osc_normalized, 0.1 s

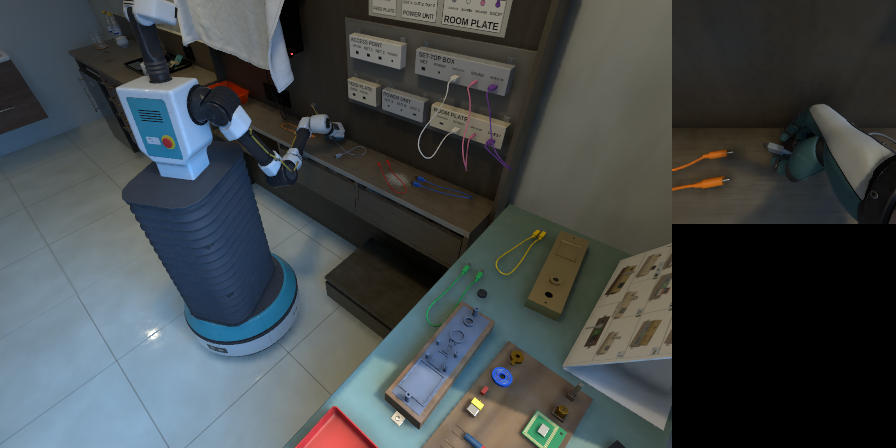R 580 -352 755, 40 40 -82, 70 -72 -1, 15, tips 15 25 124, 15 68 126, 6 43 75, -10 40 66, -22 39 60. Base. Camera -903 -874 1643, 69 25 -68, 28 -96 -7

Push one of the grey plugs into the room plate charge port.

[0.000, 0.000, 0.000, 0.000, 0.000, 0.000, 0.78, 0.001, 0.032, 0.000, -0.001, -0.038, 0.000, 0.000, 0.000, 0.000, 0.000, 0.000, 0.000, 0.000, 0.000, 0.000, 0.000, 0.000, 0.000]
